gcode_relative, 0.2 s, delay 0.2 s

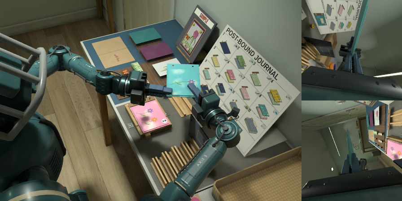R 597 36 254, -2 100 1, 0 1 -100, 4. L 520 48 254, 82 -57 -1, 0 -2 100, 4. Base. Camera 146 -652 1021, 29 64 -71, 92 -40 0

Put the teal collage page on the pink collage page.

T1 G91 G1 X0.0 Y0.0 Z0.0 A0.0 B0.0 C0.0 S0.0
T2 G91 G1 X0.0 Y0.0 Z0.0 A0.0 B0.0 C0.0 S0.0
